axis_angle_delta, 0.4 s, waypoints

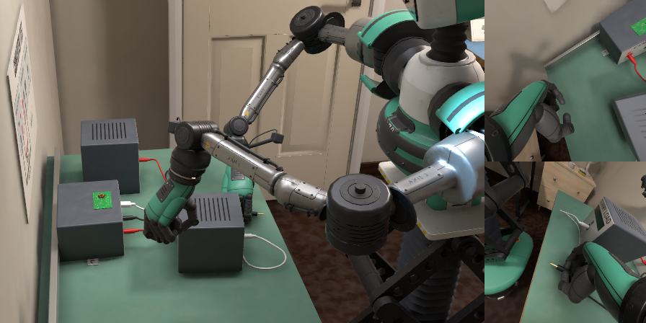R 343 -231 781, -15 4 -99, 23 97 0, 0, tips 18 36 105, 19 55 107, 6 44 70, -10 40 62, -21 39 56. L 546 66 955, -34 -7 -94, -92 -21 34, 10, tips 17 -29 107, 17 -65 108, 7 -44 74, -10 -40 66, -21 -39 60. Base. Camera 647 1110 1710, -18 -85 -49, -98 18 5

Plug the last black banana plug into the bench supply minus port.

right position: 0.0 0.1 3.0; rotation: 0.50 0.52 -0.69 0.4; gripper: 0.0; thumb: 0.3 2.0 -1.1; index: 0.4 -1.9 -1.3; middle: 0.0 0.0 -0.4; ring: 0.0 0.0 -0.3; little: 0.1 0.0 -0.1
left position: 0.0 0.1 0.0; gripper: 1.1; thumb: 0.0 0.0 0.0; index: 0.0 0.0 0.0; middle: 0.0 0.0 -0.1; ring: 0.0 0.0 0.0; little: 0.1 0.0 -0.1
base: 0.0 0.0 0.0
